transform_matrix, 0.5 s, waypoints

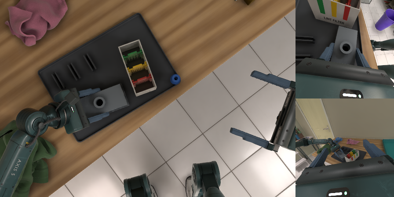R 418 -151 326, 54 84 -7, 84 -54 2, 110. L 498 174 34, 11 -72 -68, -99 -16 1, 63. Base. Camera 431 53 968, 6 -2 -100, -20 -98 1
right matrix: 0.019 0.844 0.536 0.418 0.071 -0.536 0.841 -0.151 0.997 0.022 -0.070 0.326; gripper: 0.110
left matrix: 0.119 -0.987 0.111 0.498 -0.670 -0.162 -0.724 0.174 0.732 0.012 -0.681 0.034; gripper: 0.063
base: 0.000 0.000 0.000

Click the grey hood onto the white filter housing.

left matrix: 0.119 -0.985 0.123 0.498 -0.669 -0.171 -0.724 0.174 0.734 0.004 -0.679 0.074; gripper: 0.058
